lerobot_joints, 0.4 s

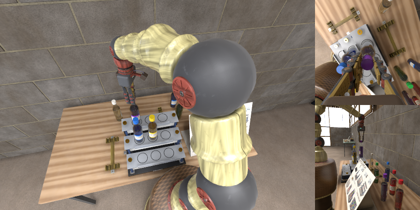R joints -2 -2 22 94 0 65 -44, 536 22 1167, 0 0 -100, 72 -69 0, 27. Torso joints 229. Base. Camera 42 153 1716, 55 -32 -77, -50 -87 0
{"j1.pos": -2.4, "j2.pos": -2.0, "j3.pos": 22.1, "j4.pos": 94.4, "j5.pos": -0.1, "j6.pos": 65.2, "j7.pos": -43.9, "grip.pos": 20, "t1.pos": 229.4, "forward.pos": 0.0, "left.pos": 0.0, "turn_left.pos": 0.0}

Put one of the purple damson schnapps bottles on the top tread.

{"j1.pos": -2.5, "j2.pos": -2.1, "j3.pos": 22.3, "j4.pos": 94.7, "j5.pos": -0.2, "j6.pos": 64.7, "j7.pos": -43.8, "grip.pos": 35, "t1.pos": 229.2, "forward.pos": 0.0, "left.pos": -0.2, "turn_left.pos": 0.0}
